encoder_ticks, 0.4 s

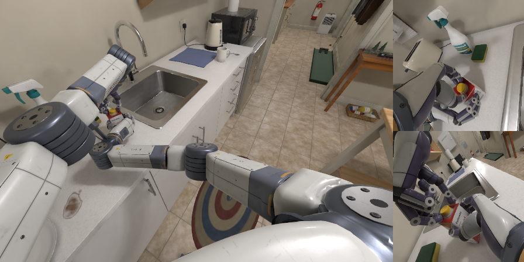R joints 56 -11 -75 55 -28 -83 173, 716 97 998, 92 29 -25, 30 -95 0, 48, tips 15 12 124, 21 74 126, 5 75 125, -12 75 121, -27 71 109. L joints 88 -11 -81 18 45 -104 107, 717 102 1052, 0 0 -100, -13 -99 0, 32, tips 15 -22 124, 24 -69 126, 6 -70 125, -10 -43 57, -22 -41 51. Torso joints 747. Base. Camera 122 -31 1458, 63 -26 -73, -39 -92 0
2680,1918,1190,2674,1726,1106,4016,48,15,12,124,21,74,126,5,75,125,-12,75,121,-27,71,109,3055,1917,1127,2251,2562,868,3260,32,15,-22,124,24,-69,126,6,-70,125,-10,-43,57,-22,-41,51,747,0,0,2048

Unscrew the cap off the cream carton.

2679,1914,1190,2663,1728,1110,4019,33,15,50,114,21,53,120,5,64,122,-12,69,120,-26,70,109,3046,1973,1131,2360,2564,859,3255,36,15,-21,124,24,-72,125,6,-72,125,-10,-39,64,-21,-39,59,746,0,0,2048
